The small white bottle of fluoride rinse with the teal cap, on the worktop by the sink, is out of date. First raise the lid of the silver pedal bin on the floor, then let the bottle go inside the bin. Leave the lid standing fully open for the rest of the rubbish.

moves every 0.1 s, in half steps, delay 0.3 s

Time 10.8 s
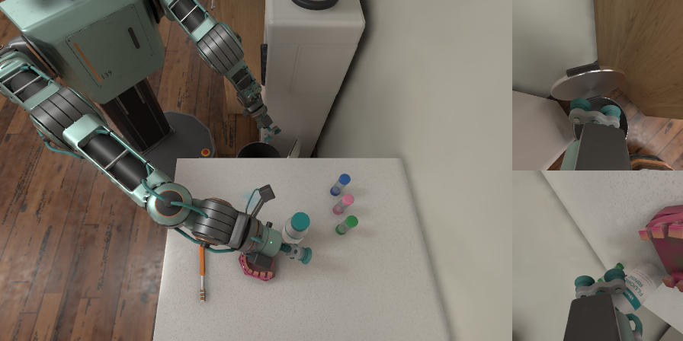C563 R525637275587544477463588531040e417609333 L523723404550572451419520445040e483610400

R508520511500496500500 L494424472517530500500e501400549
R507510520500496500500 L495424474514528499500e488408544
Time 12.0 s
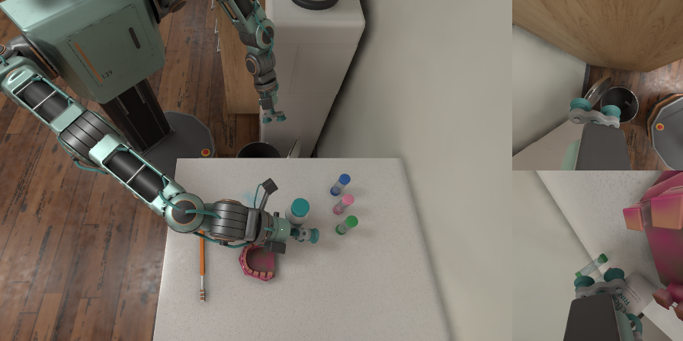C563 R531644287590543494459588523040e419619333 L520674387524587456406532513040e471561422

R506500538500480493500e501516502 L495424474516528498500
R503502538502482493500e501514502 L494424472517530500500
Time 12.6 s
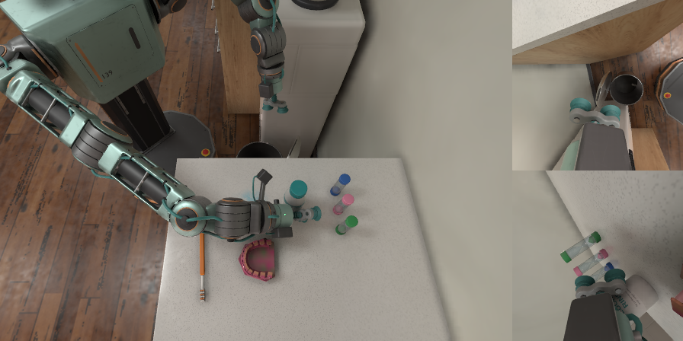C563 R534645299592537514461591515040e420626334 L518649378513594467417528548040e460552430

R496502535502482496500e502506499 L499424456512522499500
R496502535502482499500e502500499 L499426456512520499500
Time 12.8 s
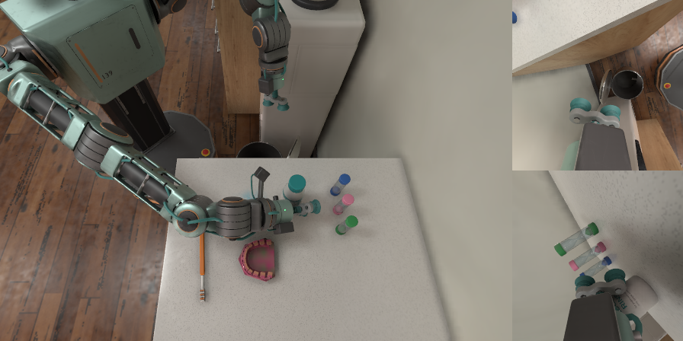C563 R534645303591535521462592513040e420627334 L517640374510595472423526558040e458551431

R495500536502482499500 L500434460510518500500
R494500535502482499500 L499444466507516500500
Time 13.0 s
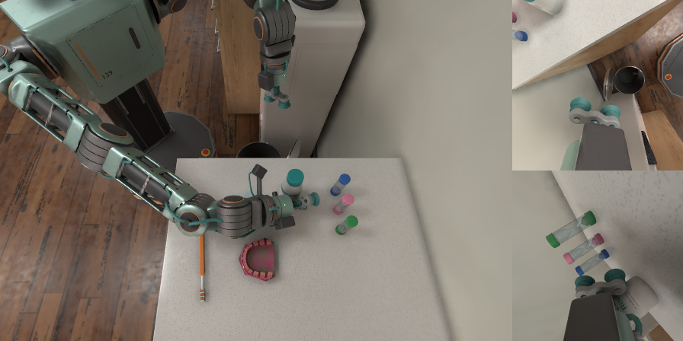C563 R534645308590532530464593510040e420628334 L517629368509597477430523568040e459551431

R496500528500484500500 L498454471507514500500
R496500521500488500500 L500464477506510498500
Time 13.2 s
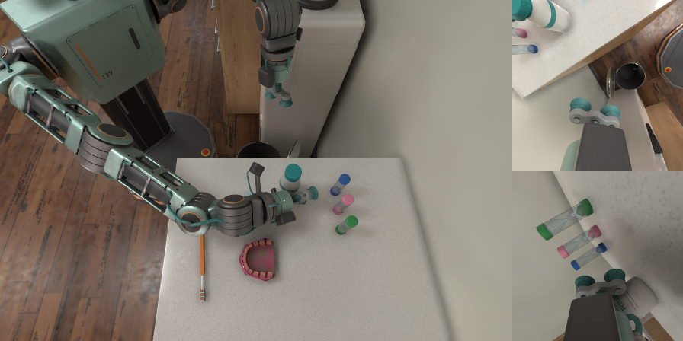C563 R533645312588531536464593508040e420628334 L517621363508598480436520574040e461552430

R496498511500494500500 L500480487
L499494498500502500500
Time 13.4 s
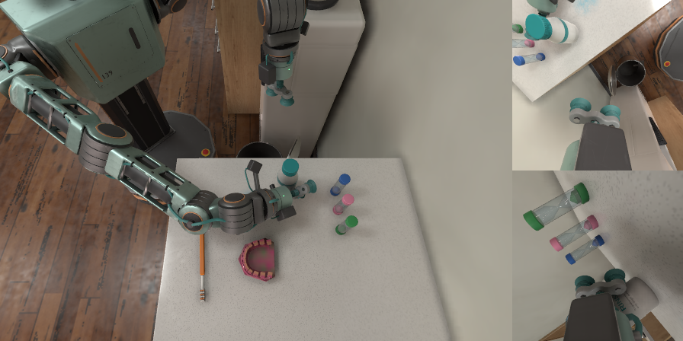C563 R533645316585531542464593506040e421630335 L517615360507598483441518579040e464553429

R498498501 L498500501
hold
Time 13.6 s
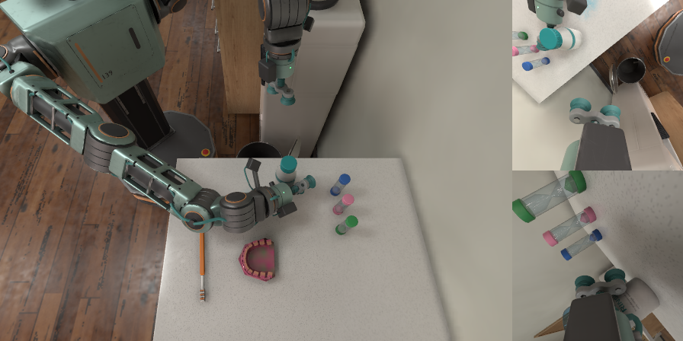C563 R533645317584531545464593504040e421629335 L517612357507599485443516581040e465554429

R502498496500502500500 L500500497
R504496479500514500500e488476484 L500500490
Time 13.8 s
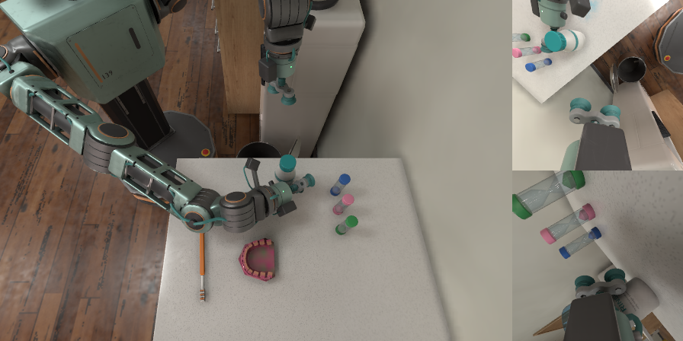C563 R532645318584531545464593504040e421629335 L517612357507599485444516581040e465554429

R501488462500526500500e470442467 L500500483500502500500
R481472452500528500500e453406453 L498500474
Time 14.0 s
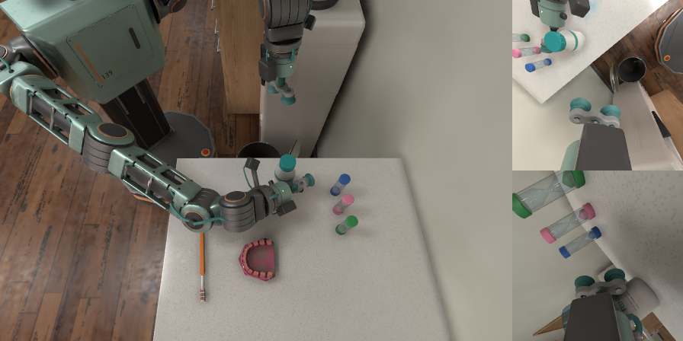C563 R532645318584531545464593504040e421629335 L517612357507599485444516581040e465554429

R457458452500524500500 L497500470502504499500
R439444451498524501500 L499498466502504499500
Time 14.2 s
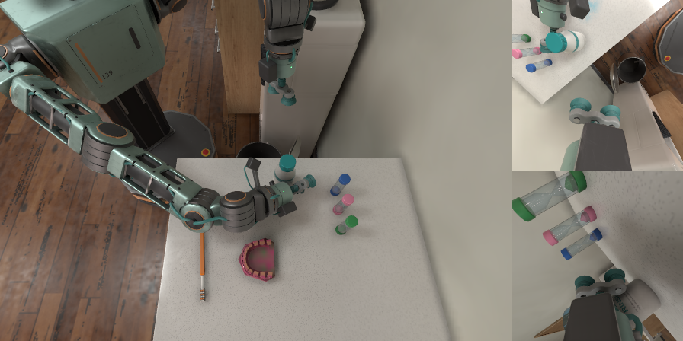C563 R533645316586531541464593506040e420627334 L517612357507599485444516581040e465555428

R433438453498526501500 L500500460502504499500
R426438468500526503500 L501502452502504499500
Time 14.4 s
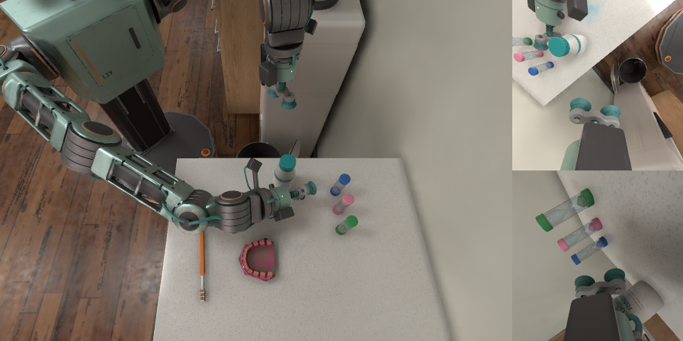C563 R530640309590530530465593511040e411611326 L517612353506599485445516582040e468557426

R418442484501524502500 L502506446502506499500
R414442492500522500500 L502510446502506499500
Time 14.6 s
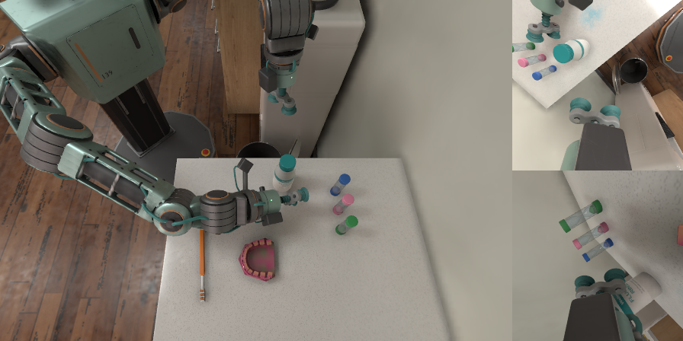C563 R523634304593530521466593513040e403598323 L517611349507599486446516583040e470561423

R414440495498522501500 L501514447502506499500
R416442495500522503500 L498516454
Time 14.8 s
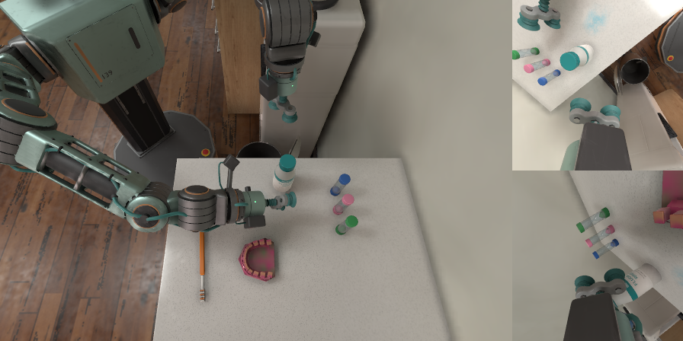C563 R514627301595531512468593517040e393585322 L517612343507599486448515584040e473566419

R423444497501520502500 L500516463500504500500
R434454499501516502500 L502514469500504500500
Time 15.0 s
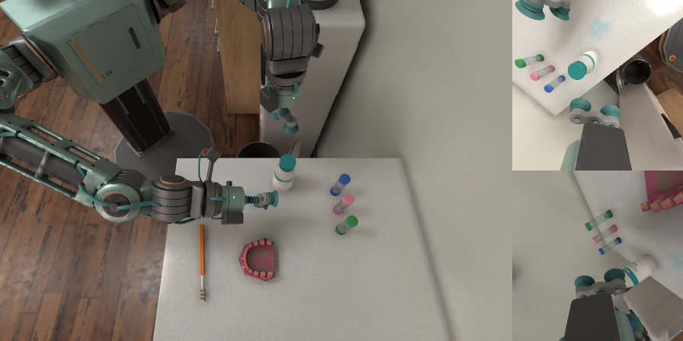C563 R505620300595530503470593520040e384575323 L517613337507599487450514585040e476573414

R449464498500514503500 L501512474
R473480498 L501508484
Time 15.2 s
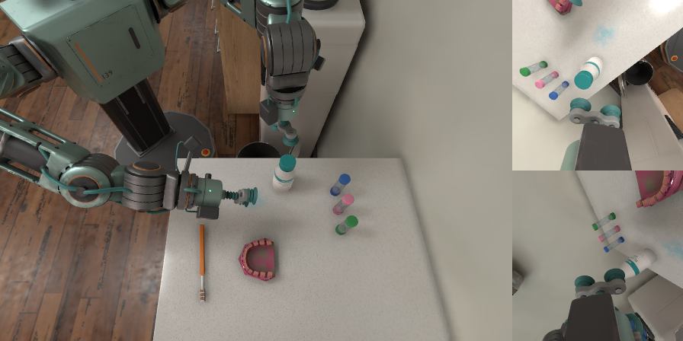C563 R497615300595530497471593521040e379571325 L517614333507599487451514586040e477576412

hold
R501500502500500500500 L500500500
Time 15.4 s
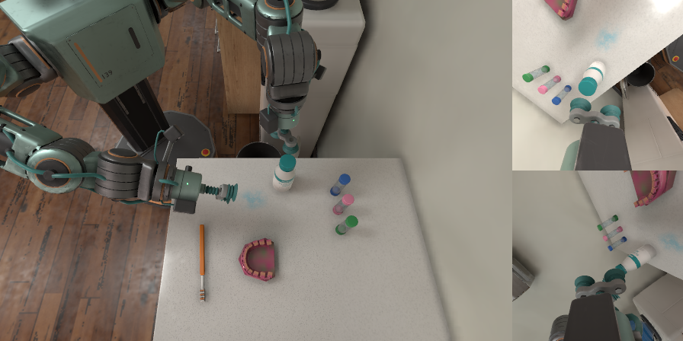C563 R490610300595530491473593524040e371565327 L517616330506599488452514587040e479582409

hold
hold
